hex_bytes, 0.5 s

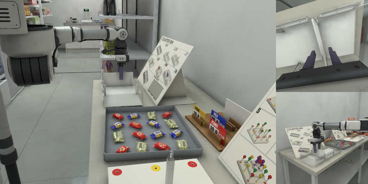R -88 330 1142, 0 100 0, -17 0 98, 43. Base. Camera 1247, 1 35 94, 100 -2 0

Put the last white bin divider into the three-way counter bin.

6DE47C5797FA7FCA0D9AF800800800
